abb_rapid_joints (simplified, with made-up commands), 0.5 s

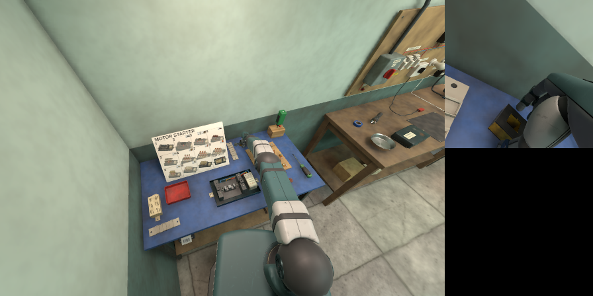R joints -7 98 32 3 4, 827 106 25, 17 6 -98, 98 6 17, 35, tips 15 13 124, 15 81 126, 7 44 74. Torso joints 811. Base. Camera 15 180 956, 62 6 -78, 9 -100 0
MoveAbsJ [-6.6,98.0,32.2,2.8,3.9], v10, fine, tool0;
g_MoveTo 34.7;
Set_thumb [15.0,12.5,124.4];
Set_index [14.9,80.8,125.7];
Set_middle [6.6,43.6,74.4];
Set_torso [810.6];
Set_base [0.0,0.0,0.0];

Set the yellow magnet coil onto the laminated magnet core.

MoveAbsJ [-6.6,98.8,31.1,3.1,3.9], v10, fine, tool0;
g_MoveTo 26.1;
Set_thumb [15.0,18.5,124.4];
Set_index [14.9,75.8,125.7];
Set_middle [6.5,43.1,73.9];
